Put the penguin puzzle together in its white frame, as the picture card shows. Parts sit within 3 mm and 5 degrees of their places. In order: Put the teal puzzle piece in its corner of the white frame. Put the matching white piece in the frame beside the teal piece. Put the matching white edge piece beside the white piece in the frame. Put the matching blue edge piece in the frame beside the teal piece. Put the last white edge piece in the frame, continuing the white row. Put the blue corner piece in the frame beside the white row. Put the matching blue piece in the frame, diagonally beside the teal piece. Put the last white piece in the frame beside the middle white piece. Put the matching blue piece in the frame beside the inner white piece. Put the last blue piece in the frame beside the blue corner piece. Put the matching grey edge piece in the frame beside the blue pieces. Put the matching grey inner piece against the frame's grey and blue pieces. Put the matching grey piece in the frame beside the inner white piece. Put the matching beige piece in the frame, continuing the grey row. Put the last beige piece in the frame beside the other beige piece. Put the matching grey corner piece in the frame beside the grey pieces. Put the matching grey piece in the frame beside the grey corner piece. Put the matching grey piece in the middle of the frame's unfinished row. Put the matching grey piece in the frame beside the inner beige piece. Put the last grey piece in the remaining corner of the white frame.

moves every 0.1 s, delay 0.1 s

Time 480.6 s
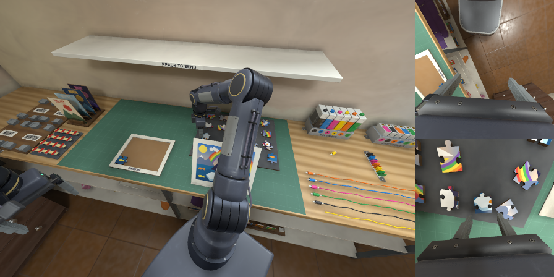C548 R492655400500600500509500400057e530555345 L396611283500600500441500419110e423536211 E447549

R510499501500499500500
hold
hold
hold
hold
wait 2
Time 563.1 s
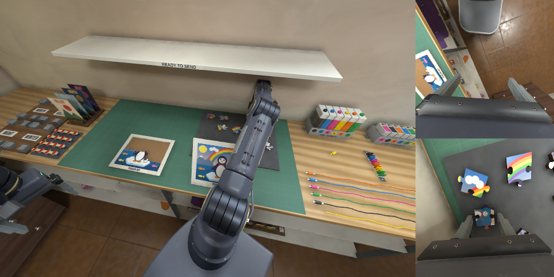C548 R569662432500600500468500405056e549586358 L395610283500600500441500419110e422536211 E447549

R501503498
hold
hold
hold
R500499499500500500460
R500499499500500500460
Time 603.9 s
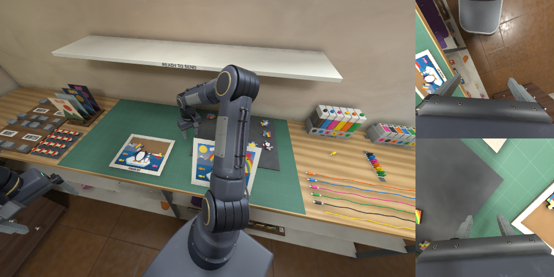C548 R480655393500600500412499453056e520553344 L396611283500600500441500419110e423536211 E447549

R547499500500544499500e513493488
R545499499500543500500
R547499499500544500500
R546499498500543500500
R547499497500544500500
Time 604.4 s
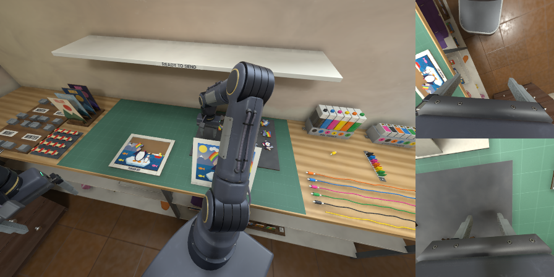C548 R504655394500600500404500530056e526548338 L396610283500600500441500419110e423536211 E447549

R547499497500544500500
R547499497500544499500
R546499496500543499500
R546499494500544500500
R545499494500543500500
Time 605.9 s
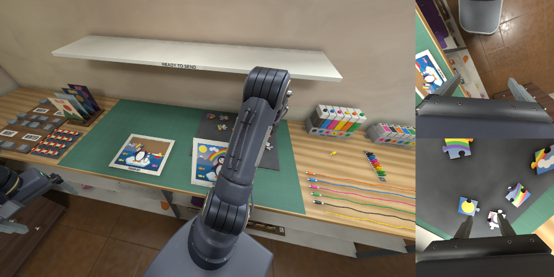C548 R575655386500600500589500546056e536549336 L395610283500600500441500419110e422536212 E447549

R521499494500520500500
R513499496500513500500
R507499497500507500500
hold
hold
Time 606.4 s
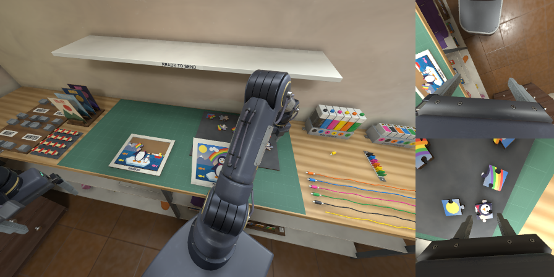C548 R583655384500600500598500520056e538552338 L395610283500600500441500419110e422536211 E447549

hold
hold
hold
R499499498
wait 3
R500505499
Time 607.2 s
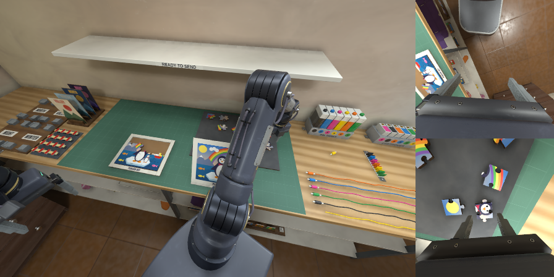C548 R583655384500600500598500520056e538552338 L395610283500600500441500419110e422536212 E447549

R500511498501499500500
R499515498
R500515498
R500514498
R500511498
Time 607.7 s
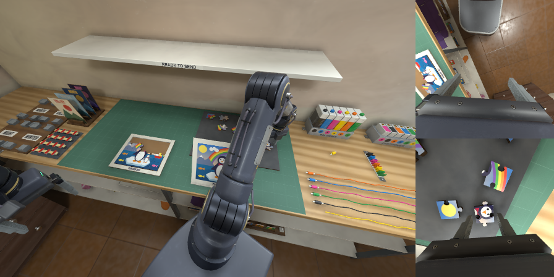C548 R583662384500600500598500521056e539554340 L395610283500600500441500419110e422536212 E447549

R500506499
R500503499
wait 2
R500499499
hold
R500499499500500500460
R500499499500500500460
R500499499500500500460
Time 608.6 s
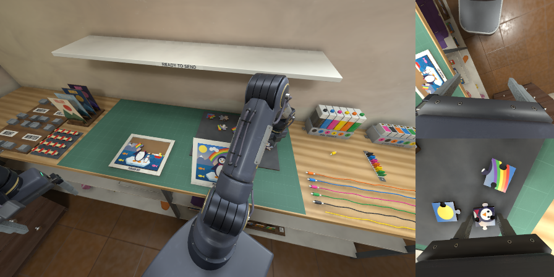C548 R582664384500600500598500521056e540555342 L395610283500600500441500419110e422536211 E447549

hold
R500499499500500500460
R500499499500500500490
R500498499500500500490
R500493499500499500490
R498487499
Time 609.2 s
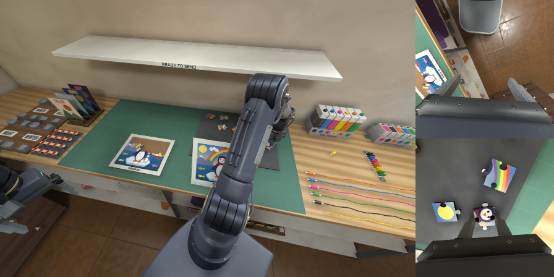C548 R582664384500600500598500521045e540555342 L395610283500600500441500419110e422536211 E447549

R489482501500498500500
R477481504500496500500
R462484507500492500500
R449488509500489500500
R439492510500488500500e486486488
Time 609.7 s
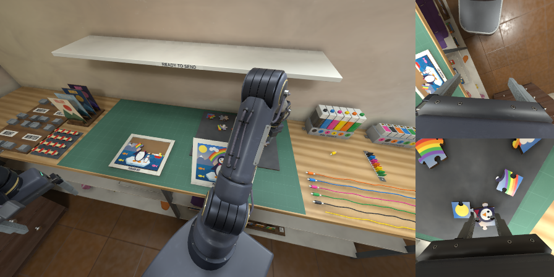C548 R573657386500600500596500528045e535550337 L395610283500600500441500419110e422536212 E447549

R435495509500487500500
R434498508500486500500
R431499507500486501500
R432499505500487501500
R432499503500486501500
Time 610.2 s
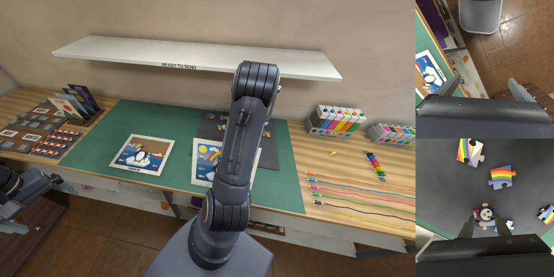C548 R539655390501600500586500550045e527544333 L395611283500600500441500419110e423536212 E447549

R432499502500486500500
R431499501500486500500
R430499499500486501500
R433499497500487501500
R433499496501487501500e480506508
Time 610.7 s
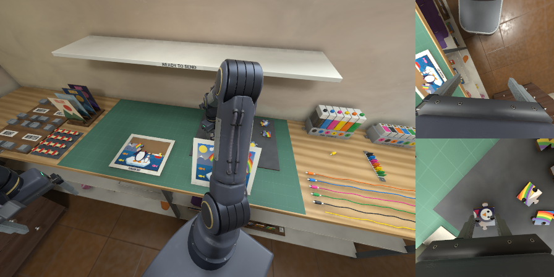C548 R503655391500600499571500570045e518544334 L396611283500600500441500419110e423536211 E447549

R431499495501486500500e477508509
R431499493500486500500
R432499491500486500500
R431499489500486501500
R434499488500486501500
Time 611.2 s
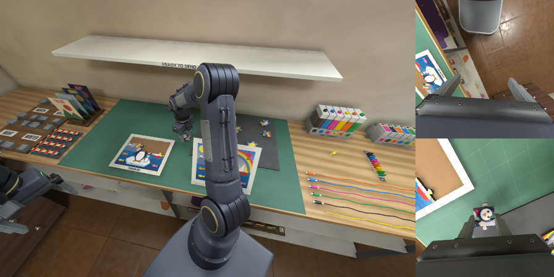C548 R467655388501600500551500586045e504548338 L396610283500600500441500419110e423536211 E447549

R434500487500486500500
R433502486500486500500
R438505485500488500500
R446508485501489501500e468519504
R459509488501491501500
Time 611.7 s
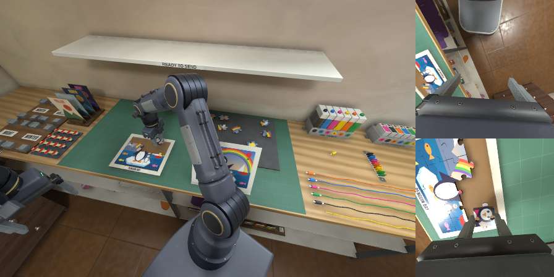C548 R433656381501600499529500596045e485556340 L396610283500600500441500419110e423536211 E447549

R469509491500493501500
R481506494500496501500
R491503496
R497500498
R500499499500500500500
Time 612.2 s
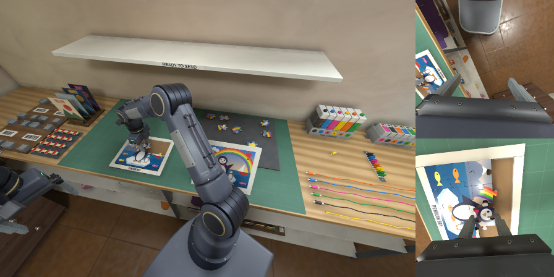C548 R418660377500600500519500598045e476562341 L396611283500600500441500419110e423536211 E447549

hold
hold
hold
hold
R501499500
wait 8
R501502500500499500500
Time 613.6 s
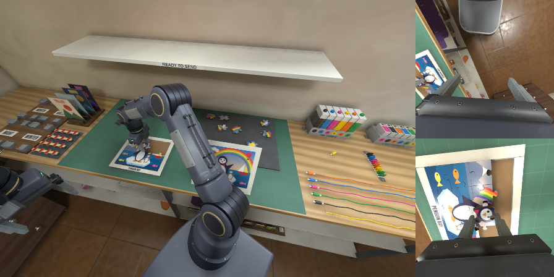C548 R418660377500600500519500598045e476562341 L396611283500600500441500419110e423536211 E447549

R502505500
R501508500
R501510499
R501507499
hold
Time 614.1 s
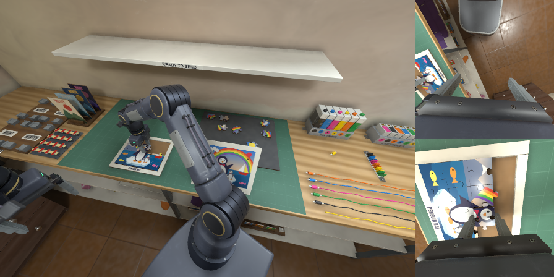C548 R418664377500600500518500598045e475564342 L396611283500600500441500419110e423536211 E447549

hold
R500499499500501500511
hold
hold
hold
R501498500
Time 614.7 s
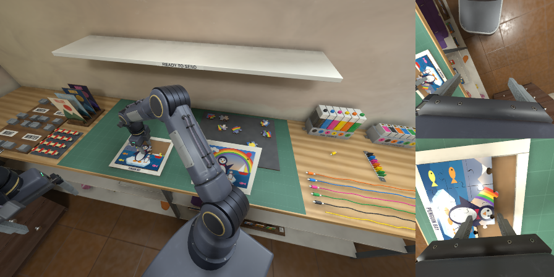C548 R418664377500600500519500598056e475564342 L396611283500600500441500419110e423536211 E447549

R501493500501499500500
R503488501501497500500
R509484505500492500500
R517483512500485500500
R528485521500476500500
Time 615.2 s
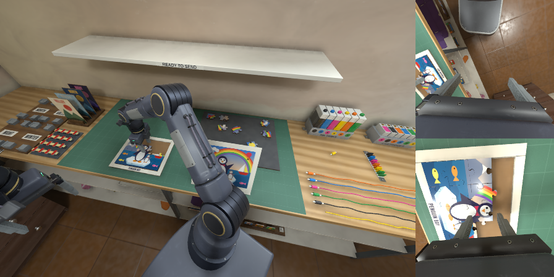C548 R420660378500600500513500599056e477562342 L396611283500600500441500419110e423536211 E447549

R538489527500467500500
R547493533500460500500
R550496535500456500500e537504518
R552498535500455500500
R553499534500455500500
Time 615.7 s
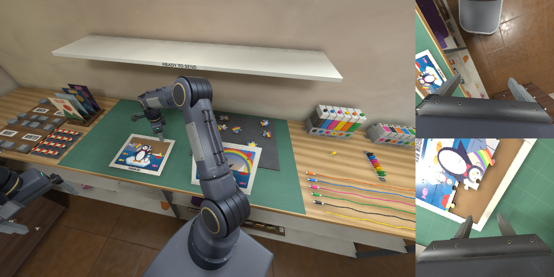C548 R439655393500600500454500589056e493560348 L396610283500600500441500419110e423536211 E447549

R553499532500455500500
R553499531500455499500
R554499531500455499500
R555499531500454500500
R554499529500455500500
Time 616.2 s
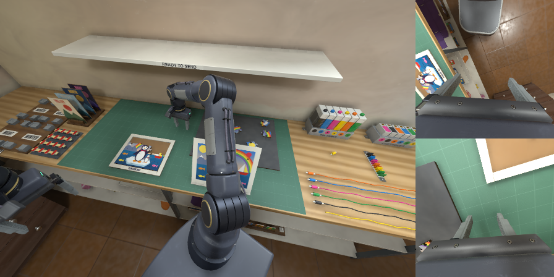C548 R467655411500600500404500528056e510564354 L396610283500600500441500419110e423536211 E447549

R556499528500454500500e531515509
R554499526500455500500e529517508
R557500526501455500500
R556499524501455500500
R556499523500455500500
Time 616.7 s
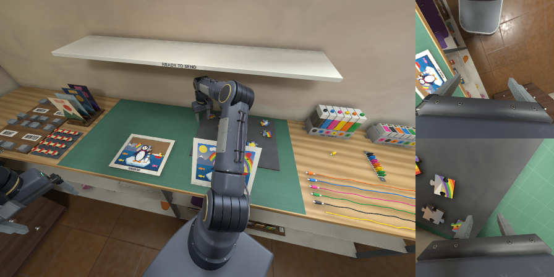C548 R496655427500600500414500450056e525571358 L396610283500600500441500419110e423536211 E447549

R553499522500458500500
R547499518501463500500
R537498513501471500500
R527499509501478499500
R516499505500486499500
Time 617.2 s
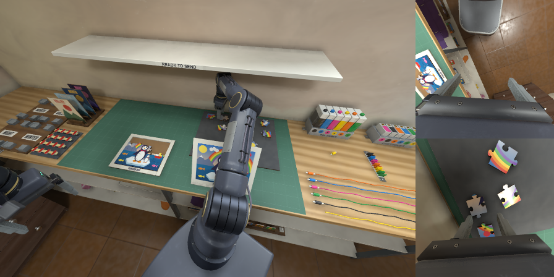C548 R521655438499600500466499406056e534582362 L396610283500600500441500419110e423536211 E447549

R509499502500493499500
hold
R501499499
hold
hold
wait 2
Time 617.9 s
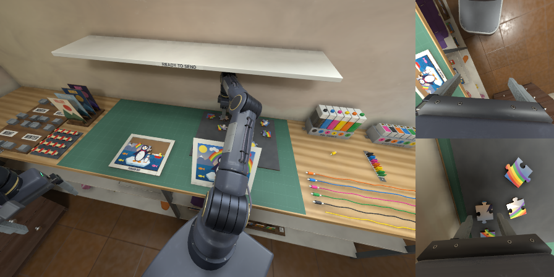C548 R526655440500600500479500402056e534585363 L396610283500600500441500419110e423536211 E447549

R499498498
hold
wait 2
R500504499500499501500
R500510499
R501514499
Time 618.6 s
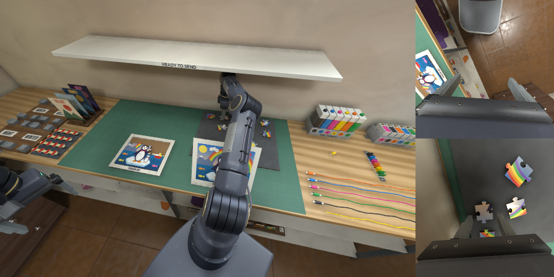C548 R525657440500600500479500402056e534585363 L396610283500600500441500419110e423536211 E447549

R501515499
R501513499
R500511499
R500506499
R500503499
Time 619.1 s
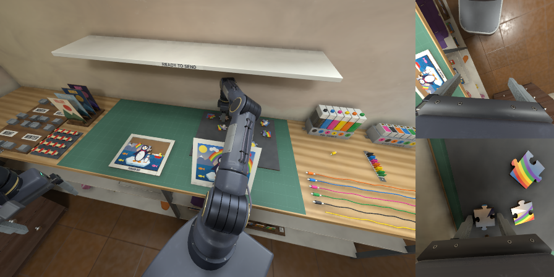C548 R526664440500600499479499402056e535588364 L396610283500600500441500419110e423536211 E447549

hold
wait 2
R500498498500500500460
R500498498500500500460
R500499499501500500460
R500499499501500500460
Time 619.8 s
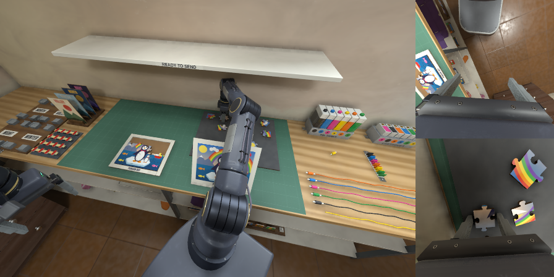C548 R526664440500600499479499402051e535589364 L396610283500600500441500419110e423536211 E447549

R500499499500500500490
R500499499500500500490
R499496499500500500490
R499490498
R494483497500503500500
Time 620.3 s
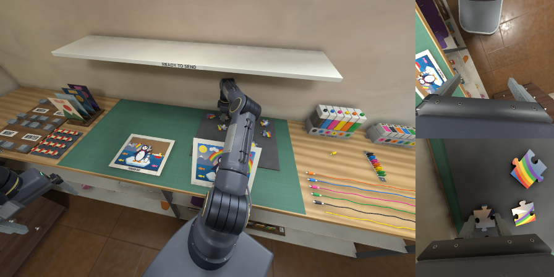C548 R526664440500600500479500402045e535588364 L396610283500600500441500419110e423536211 E447549

R485480494500506500500
R471482490500511500500e494484495
R458485485500516500500
R448490481500520500500
R441494476500523500500
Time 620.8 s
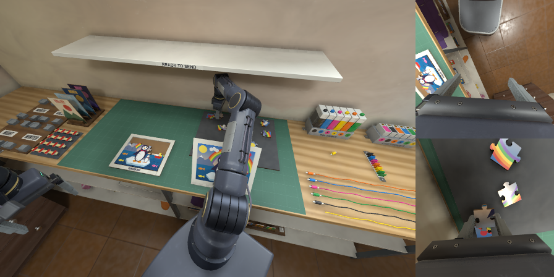C548 R514656436500600500465500406045e532581362 L395610283500600500441500419110e423536211 E447549

R441497473500524500500
R441497471500525500500
R441498469500525500500
R443499467500525500500e478488495
R443499464500525501500
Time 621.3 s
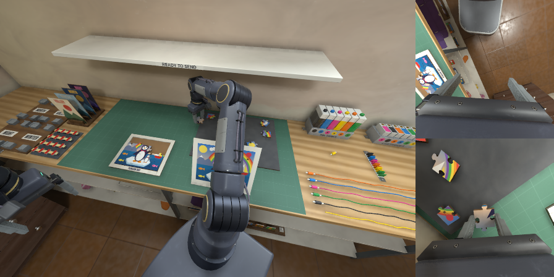C548 R484655423500600500429500430045e520570358 L396611283500600500441500419110e423536211 E447549

R445498462500525501500
R445498460500526500500
R447498458500526500500
R450500457500525500500
R451501454500525501500
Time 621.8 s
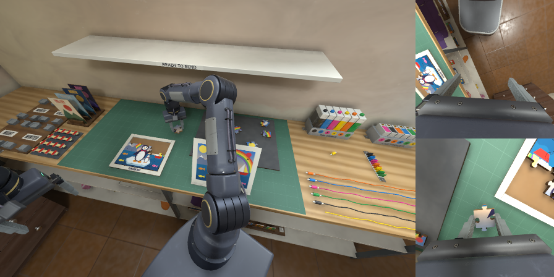C548 R455655403500600500405501468045e508564354 L396611283500600500441500419110e423536211 E447549

R455504456500524501500e475497492
R459506458500522500500
R467508463499519500500
R475509470500515500500
R485508480500510501500
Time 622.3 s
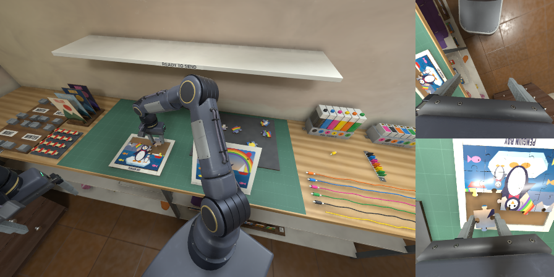C548 R433657381500600500400500508045e494561349 L396610283500600500441500419110e423536211 E447549

R491505487500505501500
R497502495500502500500
hold
hold
hold
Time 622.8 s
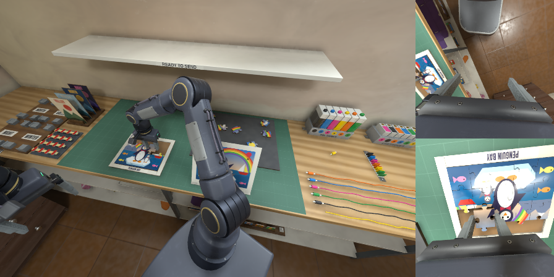C548 R428660375500600500402500518045e490561347 L396610283500600500441500419110e423536211 E447549

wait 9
R501501500
R501504501
R501508501
R501509500
R501507499
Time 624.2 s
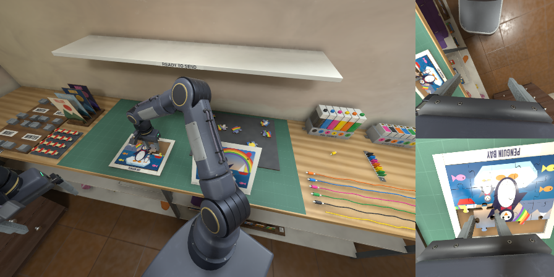C548 R429662376500600500402500518045e489562348 L396610283500600500441500419110e423536211 E447549

R500502498
hold
hold
hold
R501499499500501500511
hold
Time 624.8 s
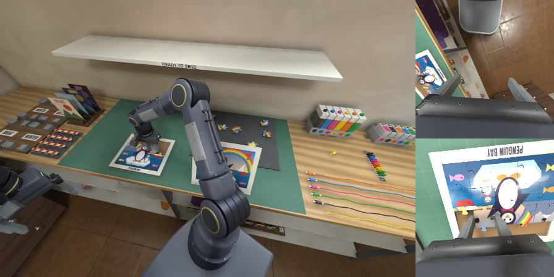C548 R429664375500600500402500518045e489563348 L396610283500600500441500419110e423536211 E447549

hold
hold
hold
hold
hold
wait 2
